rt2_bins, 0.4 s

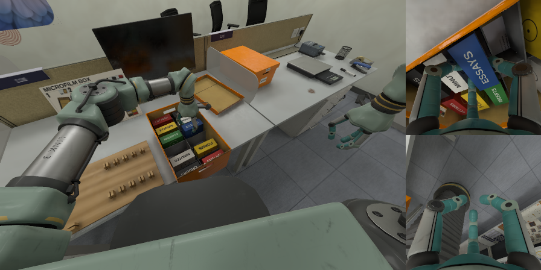R 291 -545 230, -2 1 -100, -86 -50 1, 28, tips 0 -22 147, 19 11 147, -19 11 147. L 562 -31 111, -3 0 -100, -93 -37 3, 43, tips 0 39 147, 20 -15 144, -20 -15 145. Base. Head -10 52. Camera 99 -16 623, 60 -10 -79, -17 -98 0

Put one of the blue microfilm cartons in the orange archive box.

0 128 128 128 128 128 128 204 128 128 128 128 128 128 128 128 128 128 128 122 128 127 128 205 128 128 128 128 128 128 128 128 128 128 128 128 128 128
